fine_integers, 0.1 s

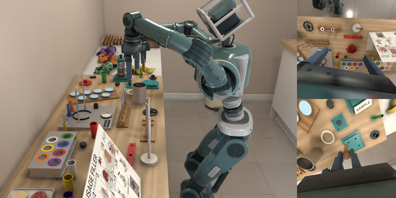R 527 -377 189, -1 -1 -100, -9 -100 1, 24. L 400 337 389, 0 0 -100, 0 100 0, 110. Base. Camera 88 1472 826, 19 -88 -43, -98 -22 1
52681,-37664,18934,31320,-1410,-95,2374,40044,33749,38874,-5,-31407,-1,11000,0,0,0

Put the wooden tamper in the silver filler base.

53601,-32533,19242,31326,-1268,-91,37,40034,33763,38851,-5,-31409,10,11000,3,2,-2
